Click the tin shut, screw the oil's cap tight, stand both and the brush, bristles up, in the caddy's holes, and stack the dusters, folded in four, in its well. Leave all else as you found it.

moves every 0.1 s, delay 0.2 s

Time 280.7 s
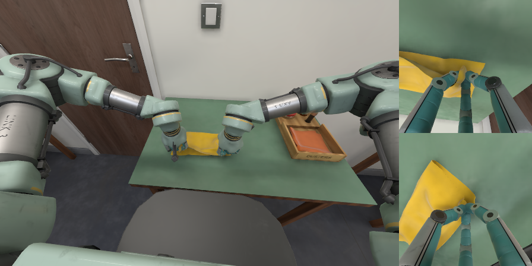C547 R528621337502597524503523403000t500494647i507502648m491506648e590535312 L477621342502597524420516442000t500507648i507494649m495498648e412536323 E505547

hold
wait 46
R500499496 L497500494
R500500493 L494500488
R500501490 L492501484
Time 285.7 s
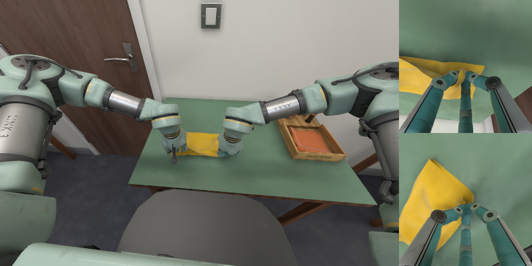C547 R528621337502597524503524403000t500494647i507502648m491506648e589535312 L477621342502597525419517444000t500507648i507494649m495498648e411536323 E505547

R500501489 L492501484
L494500488
hold
hold
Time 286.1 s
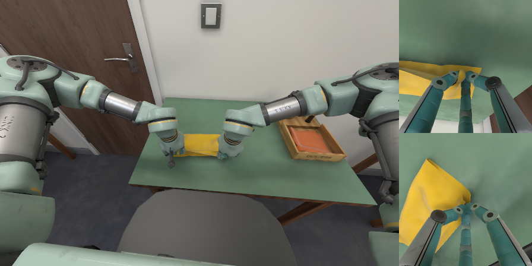C547 R528622334502597524504524403000t500494647i507502648m491506648e590536312 L475622338503597525419517444000t500507648i507494649m495498648e410536323 E505547

R501499498 L500499498
hold
hold
hold
hold
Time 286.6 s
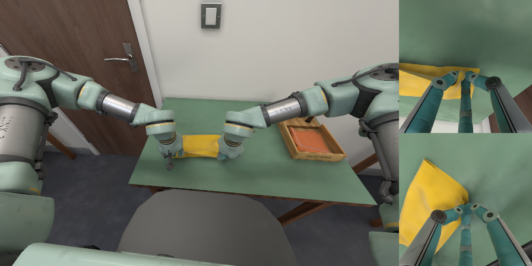C547 R528622333502597524503524403000t500494647i507502648m491506648e590536312 L474622336502597525419517444000t500507648i507494649m495498648e409536322 E505547

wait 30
Rt500510494i485493490m515490490 Lt500489494i484511489m514507490
Rt500495498i499501496m501498496 Lt500504498i499502495m499499496
Rt500477500i518512499m484508499 Lt500521500i517492498m481488499
Rt500474501i519513499m477513499 Lt500528500i524488498m474484500
R500499499t500479500i524515500m477514500 Lt500523500i525487500m474483501
Rt500486500i515509500m486508500 Lt500513499i515492500m485491500
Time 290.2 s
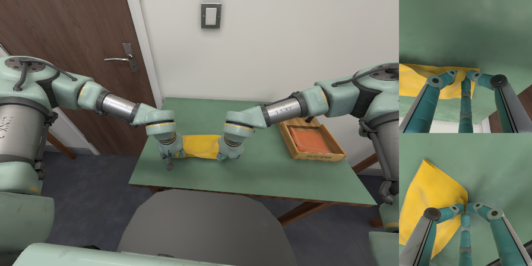C547 R528622333502597524503524403016t500482647i513507646m486508646e590536312 L474622336502597525419516444016t500518647i513492646m488494646e409536322 E505547

Rm495503500
Ri503502500 Li501499500
hold
hold
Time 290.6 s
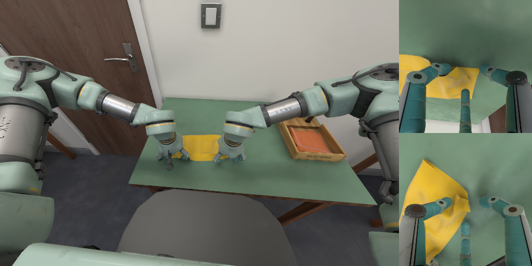C547 R528622333502597524503524403057t500464647i532518647m468519647e590536312 L474622336502597525419517444058t500537646i532482647m468481647e409536322 E505547

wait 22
R500497499 L500493499
R500492499 L500481499
R500487499 L502472499500495499500
R500483499 L505470499499484497500
R499482501 L509475498499473496500
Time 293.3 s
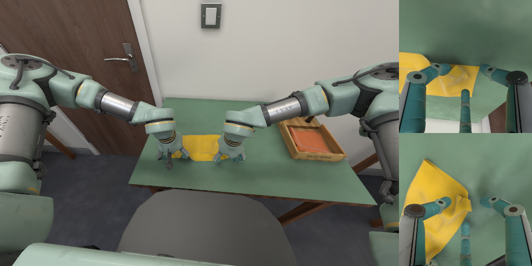C547 R528621333502597524503524403058t500463647i532519647m468519647e590535311 L474619336502597525419517444058t500537646i532481647m468481647e409535322 E505547

R495481506498501500500 L511483499499465495500
R491481512497501500500 L513489499499461494500
R488481515496502500500 L513493500499460494500e513511508
R486483517495502501500 L513496499499460493500
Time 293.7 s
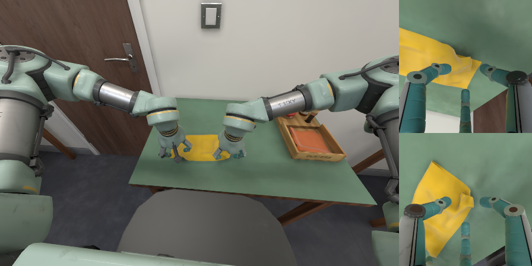C547 R527616335502597523503523403058t500463647i532519647m468519647e590532311 L477612336500597524438519424058t500537646i532481647m468481647e410532322 E505547

R484486521494503501500 L512497499499460493500
R482490524493503501500 L513497499499460494500
R480493526493503501500 L513497499499460494500
R479496527493504501500 L513498499499460494500
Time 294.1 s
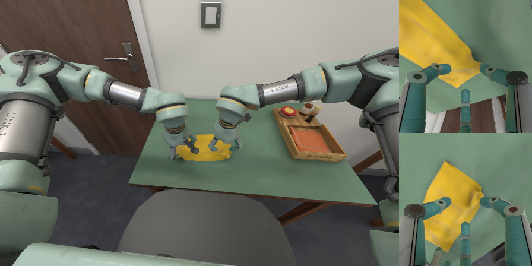C547 R523611340502598518501518402058t500463647i532519647m468519647e586529312 L480611336497597522477521405058t500537646i532481647m468481647e414534324 E505547

R479497527493504501500 L513498499500460494500
R479499527493504501500 L512499499500460493500
R479499527493503502500 L512498499500460493500
R480500526493503502500 L512499499499460493500
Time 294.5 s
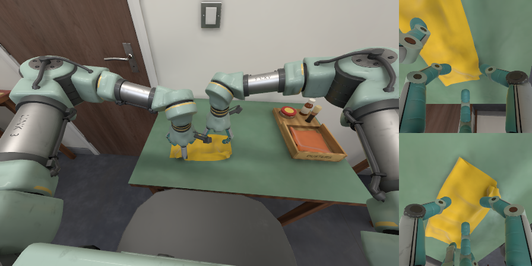C547 R516610349502600510496510401058t500463647i532519647m468519647e578531315 L484610336494598519521520404058t500537646i532481647m468481647e419538326 E505547

R481501525493503502500 L513499499499460494500
R481502524494503501500 L513499498499461494500e512520505
R481502523494503501500m497500500 L514499498499461494500e511520504
R483501520495503500500m496500500 L514500499499461494500i503502500
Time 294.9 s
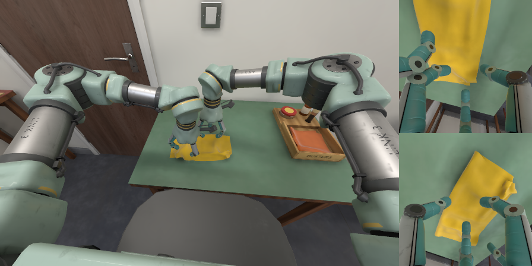C547 R511610357501600501493501400056t500463647i532519647m471518647e568534317 L488610336494599515561516422058t500537646i530480647m468481647e422542327 E505547

R487502516496503501500m498500500 L512501499499460494500i501501500
R490500513497502501500 L512500499499460494500
R492500510497502501500m501500500 L513499499499460494500
R494501508 L513500499499460493500
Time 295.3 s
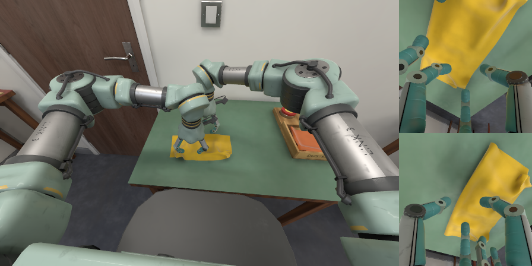C548 R505610363500600496490496401058t500463647i532519647m467518647e558537319 L492610336495599512588510454058t500537646i532482647m468481647e425547328 E505547

L513500499499460493500
L512501499499460493500
L512501499499461494500
L511501499499464495500e508520500
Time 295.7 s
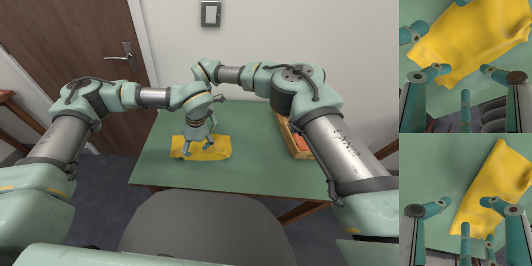C547 R503611366499600493489493401058t500463647i532519647m468518647e552539319 L496610336498600509600503496058t500537646i532482647m468481647e427552329 E505547

L510500499500470496500e507517500
L507500499500478497500e503515499
L504500498500487498500
R501498498500500500500
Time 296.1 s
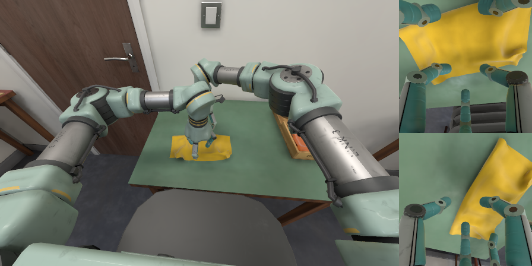C547 R503612366499600493489493401058t500463647i532519647m468518647e551540319 L499612336500600507595498532058t500537646i532482647m468481647e429558329 E505547

hold
hold
hold
R500506495503497500500 L503507500497497500500
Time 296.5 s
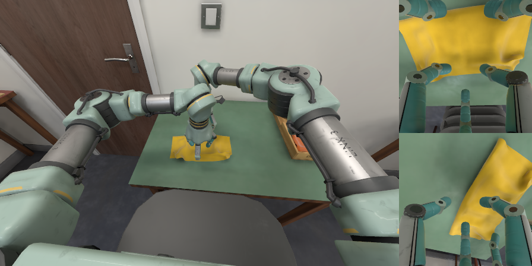C547 R503613366500600493489493401058t500463647i532519647m468518647e551540320 L500613336501600508592496540058t500537646i532482647m468481647e430561329 E505547

R499514491505495500500 L505515501495495500500
R499523487506493500500 L507524503493493500500
R497527484507492501500 L506527505492493500500
R497525486 L504523504
R496519489 L502516503492497501500
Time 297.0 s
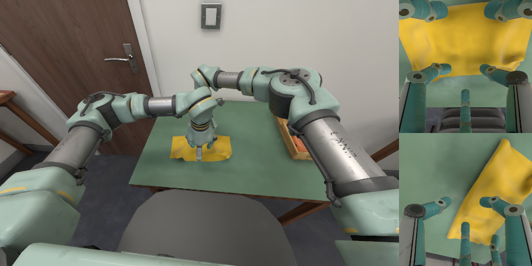C547 R504617365500600494492495400058t500463647i532519647m468518647e552542320 L501615336501600507590496543058t500537646i532482647m468481647e431563329 E505547

R496512493505498499500
hold
L501500503
hold
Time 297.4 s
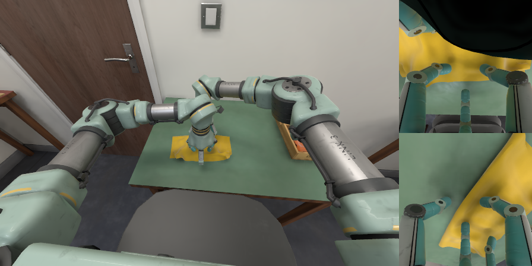C547 R503624363498600495497495400058t500463647i532519647m468518647e555546320 L502621336502600506588496548058t500537646i532482647m468481647e431568328 E505547

hold
R496502495507500498500t500500499 L501502502492501502500
R500499499500500500500 L500499499500500500500
hold
R501498499
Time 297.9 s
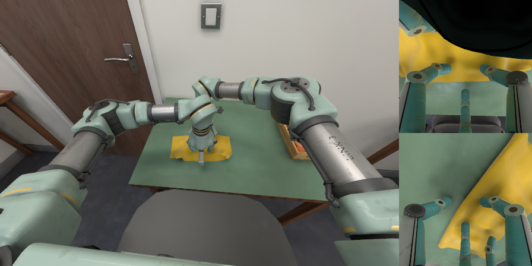C547 R503624363498600495498495400058t500463647i532519647m468518647e555547320 L502622336502600505588496548058t500537646i532482647m468481647e431568328 E505547

hold
Rt500500501
hold
L500496493
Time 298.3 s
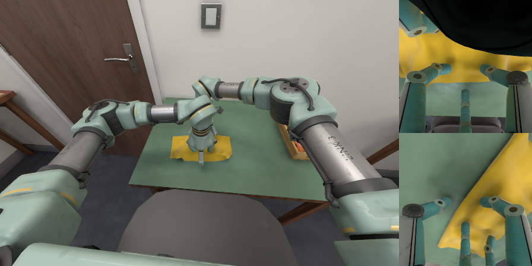C547 R503624363498600494498494400058t500463646i532519647m468518647e555547320 L502622336502600506587495548058t500537646i532482647m468481647e431568328 E505547

L500492483
L500490479499492500500
L501491483499481500500
R500499499502500499500 L501493490498469500500
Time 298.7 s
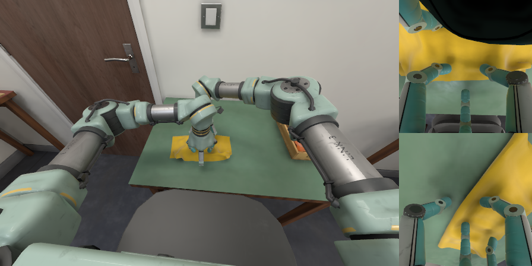C547 R503624363498600495498495400058t500463647i532519647m468518647e555547320 L502621334502600505588495548058t500537646i532482647m468481647e431568328 E505547

R499499499505501498500 L501495495497460500500
R498499498506501498500 L500496497497453500500e505507499
L500496498497448500500e504503500
L500496499497446500500e504501500
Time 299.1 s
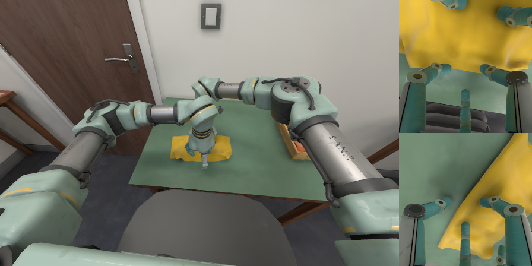C547 R503624363499600497498497400058t500463647i532519647m468518647e555546320 L502619330501600504572496569058t500537646i532482647m468481647e432569328 E505547

L501496500497445500500e503502500
R501498499501500500500 L501497502498445500500e502502500
L501499504498444500500e502501500
L500501506499444501500e501502500
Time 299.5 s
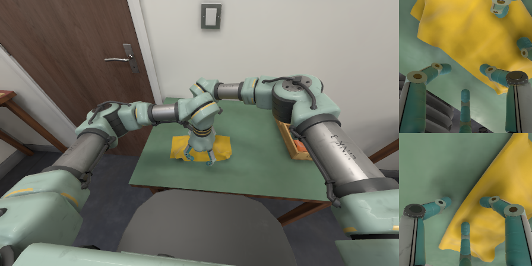C547 R503625363500600500497500400058t500463647i532519647m468518647e556546320 L502618330500600501524499597058t500537646i532482647m468481647e433570328 E505547

L500501507500444501500e501501500
L500502507500446501500e502501500
L501502506500449501500e501501500
L501504506500455500500e501504499
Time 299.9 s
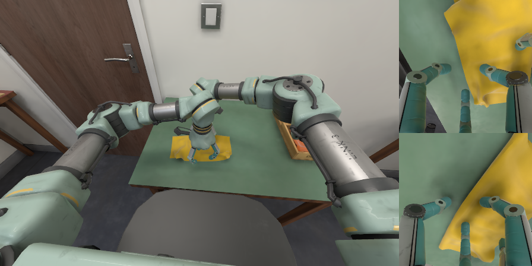C547 R503624363500600501497501400058t500463647i532519647m468518647e556545320 L502618332500600499465501594058t500537646i532482647m468481647e433570328 E505547

L501507506501461500500e500504499
R500500499 L501511505501472500500e500505499
R500501499 L500516505
R500502499 L500515503
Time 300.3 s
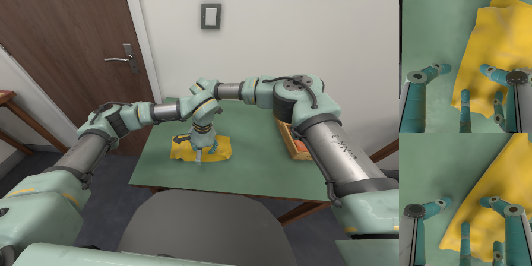C547 R503624363500600501497501400058t500463647i532519647m468518647e556545320 L502620334500600499424501565058t500537646i532482647m468481647e433571328 E505547

L500510502
L500504501500499500500
Rm499500500
hold
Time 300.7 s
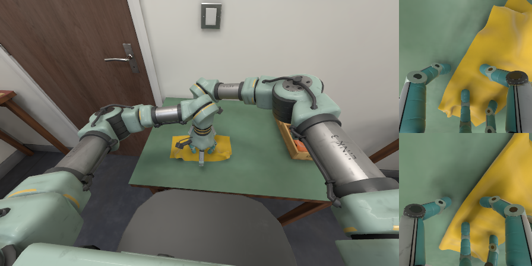C547 R503624363500600501497501400058t500463647i532519646m468518646e556546320 L502624335500600499415500553058t500537646i532482647m468481647e433573328 E505547

hold
L500500499t500495501i495502500m503502501
hold
Lt500495501m503503501
Lt500495501m504503500
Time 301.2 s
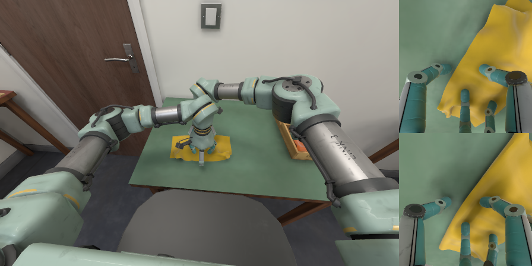C547 R503625364500600501497501400058t500463647i532519646m468518646e556546320 L502624336500600499415500553055t500535647i530483647m469481647e433573328 E505547

Lt500495501m504503500
Rm499500501 Lt500495501m504503500
L501501498t500494500m504503500
Lt500493499m505503499
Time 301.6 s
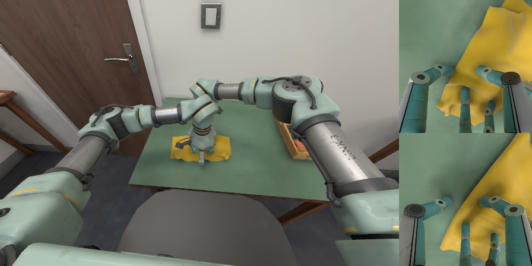C547 R503625364500600501497501400058t500463647i532519646m468519646e556546320 L502624336500600500415500553046t500530648i528484647m474484647e433573328 E505547

Lt500492499m505503499
Lt500493499m505503499
Ri500500501 Lt500493499m505503499
Lt500492499m505503499
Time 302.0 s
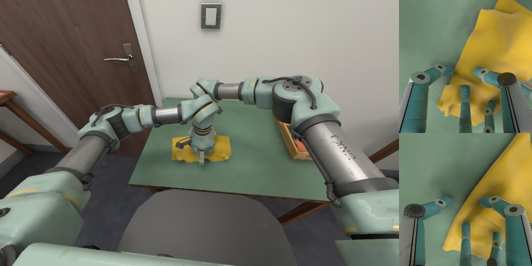C547 R503624364500600501497501400058t500463647i532519646m469520647e556546320 L502624336499600500415500553038t500525648i527484647m479488646e433572328 E505547

Rm498498501 Lt500492498m505503499
Lt500492498m505503499
Rm498497500 Lt500492498m505503499
Rt500505500i495497500m504496500 Lt500493498m505503499
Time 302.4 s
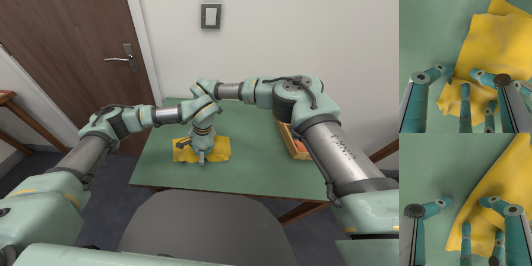C547 R503624363500600501497501400058t500463647i532518647m468520647e556546320 L502624336499600500415500553029t500518647i527484647m484491645e433573328 E505547

Ri497498501m502497501 Lt500493498m505503498
Ri496497500m504497500 Lt500492497m506503498
Ri496497500m504497500 Lt500493498m506502498
Ri495496500m505497500 Lt500493497m505502498
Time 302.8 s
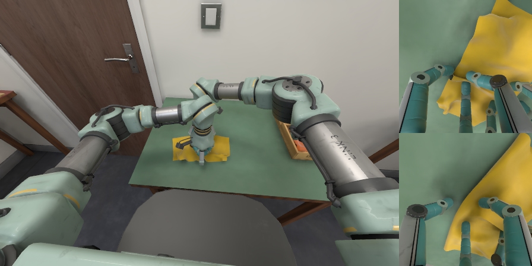C547 R503624363500600501497501400052t500467647i529518647m470518647e556546320 L502625336500600499415500553020t500509645i527484647m488494644e433573328 E505547

Rm504497500 Lt500492497i501500500m505503498
Ri495496500m504497500
Ri495496499m505497499
Ri495496499m505497499
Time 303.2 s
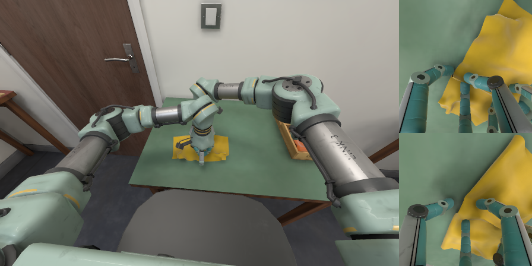C547 R503624363500600501497501400044t500468647i525515647m475515647e556546320 L502625336500600499415500553017t500505644i528484647m490493644e433573328 E505547

Ri495496499m505497499
Ri496496499m504497500
Ri496496499m504497500
Ri496496499m504497499
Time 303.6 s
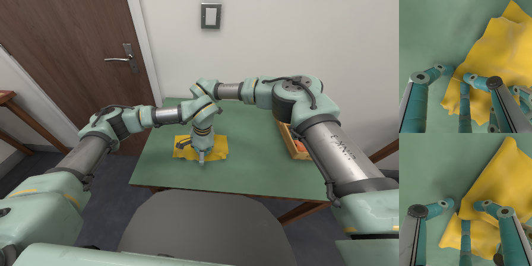C547 R503625363500600501497501400037t500468647i519513646m480513646e556546320 L502625336500600499415500553017t500504644i528484647m490493644e433573327 E505547

Ri496496499m504496499
Ri495497499m504496499
Ri495497499m504496499
Ri495497499m505497499
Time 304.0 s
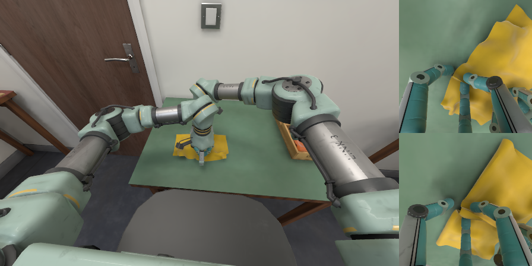C547 R503625363500600501497501400029t500468647i515509645m484510645e556546320 L502625336500600499415500553017t500504644i528484647m490492644e433573327 E505547

Ri495497498m505497498
R501499498t500499499i495497497m505497498
Ri495497497m505497498
R501498498i495497498m505497498 L500498499
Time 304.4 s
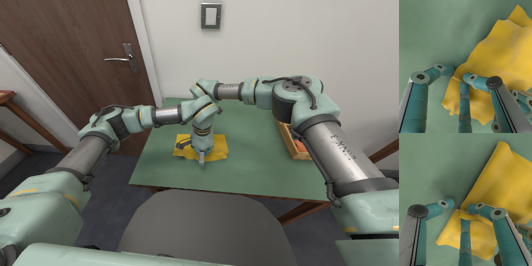C547 R503625363500600501497501400020t500468647i509506644m489506644e556546320 L502625336500600499415500553017t500504644i528484647m490492644e433573327 E505547

R500497499m505498498
Rt500500501m505498498
R500497499i494498498m506498498 L500498499
R500493499t500501501 L501494499
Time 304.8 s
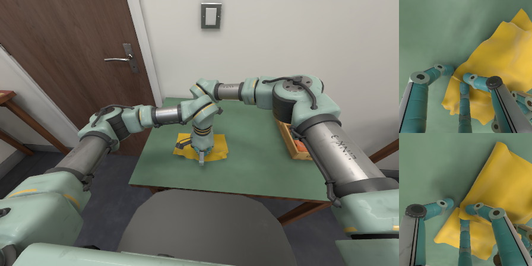C547 R503625363500600501497501400018t500467646i508504643m491504643e556546320 L502625336500600499415500553017t500504644i528484647m490492644e433573327 E505547

R500484499498500500500i494497497 L501484499502500500500
R501474499497501500500m507498497 L501474499503501500500
R502465499496503500500i493497497 L500464500505503500500
R505459500497507501500m507498497 L499459502505507500500
